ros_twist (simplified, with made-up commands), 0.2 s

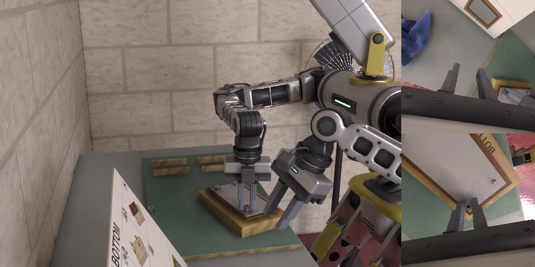R 383 48 73, 0 0 -100, -96 29 0, 15. L 404 281 165, 39 -17 -90, 23 -93 28, 33. Base. Camera 718 1004 585, -21 -93 -31, -97 23 -2

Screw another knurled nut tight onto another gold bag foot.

right_twist: {linear: {x: 0.001, y: 0.000, z: -0.023}, angular: {x: 0.00, y: 0.00, z: 0.00}}
right_gripper: {position: 0.000}
left_twist: {linear: {x: 0.000, y: 0.000, z: 0.000}, angular: {x: 0.00, y: 0.00, z: 0.00}}
left_gripper: {position: 0.033}
cmd_vel: {linear: {x: 0.000, y: 0.000}, angular: {z: 0.00}}
